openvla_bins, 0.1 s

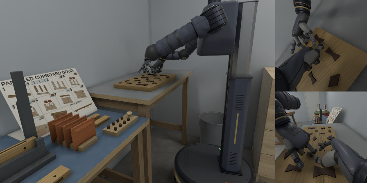R 109 -156 1424, 41 85 -32, -75 12 -65, 68, tips 25 33 124, 21 74 126, 4 158 97, -9 40 66, -21 39 60. L 179 -122 1360, 16 98 13, 65 -1 -76, 0, tips 65 -96 79, 20 -42 64, 5 -83 108, -10 -38 59, -24 -37 55. Base. Camera 1133, -5 -96 -27

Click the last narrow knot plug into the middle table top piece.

128 128 128 128 128 128 178 128 128 128 128 128 128 128 128 128 128 128 128 128 128 128 128 124 127 129 127 128 0 128 128 128 128 128 128 128 128 128 128 128 128 128 128 128 128 128 128
